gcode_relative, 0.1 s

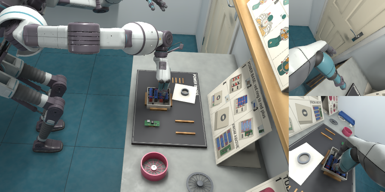R 764 -406 75, 1 -1 -100, -14 -99 1, 10, tips 21 37 153, 23 79 155, 9 54 93. L 796 83 250, 55 -70 -46, -59 -71 37, 119, tips 21 14 152, 30 -130 154, 6 -130 154. Base. Camera 521 -1450 1131, 10 69 -72, 99 -10 4

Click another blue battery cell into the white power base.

T1 G91 G1 X-0.8 Y0.2 Z-3.9 A0.0 B0.0 C0.0 S8.5
